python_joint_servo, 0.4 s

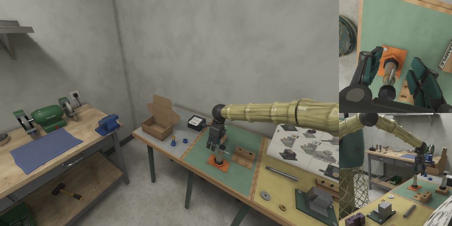R joints 110 0 56 79 -61 -63 -20, 774 195 128, 0 0 -100, 100 -7 0, 60. Torso joints 733. Camera 123 53 724, 69 51 -52, 59 -81 0
arm.servo_j([1.922, -0.003, 0.977, 1.379, -1.060, -1.105, -0.355])
arm.gripper.move(0.060)
torso.move(0.733)

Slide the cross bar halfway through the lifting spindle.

arm.servo_j([1.950, 0.002, 0.996, 1.381, -1.041, -1.133, -0.360])
